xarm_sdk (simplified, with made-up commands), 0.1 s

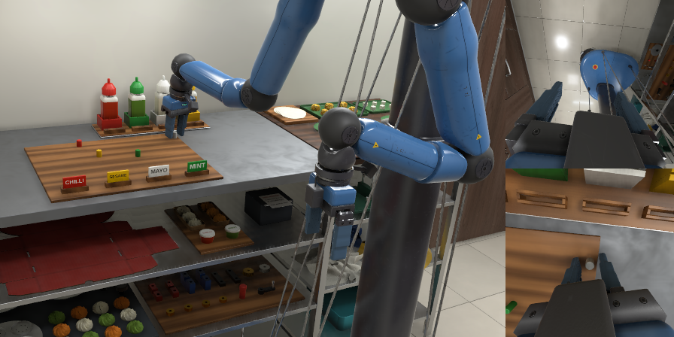R 266 -677 26, 6 -16 -99, -93 -37 0, 34. L 222 216 114, 0 0 -100, 0 -100 0, 94. Base. Camera 779 1113 673, -37 -85 -38, -92 38 7
right.set_servo_cartesian([266.4, -677.4, 26.2, 180.0, -9.8, -68.2])
right.set_gripper_position(310)
left.set_servo_cartesian([221.8, 215.9, 114.1, -180.0, 0.0, 0.0])
left.set_gripper_position(850)
base.move(0.0, 0.0, 0.0)

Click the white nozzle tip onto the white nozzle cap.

right.set_servo_cartesian([266.4, -677.4, 26.4, 180.0, -10.1, -67.9])
left.set_servo_cartesian([221.9, 215.9, 114.1, -180.0, -0.1, 0.0])
base.move(0.1, 0.0, 0.0)
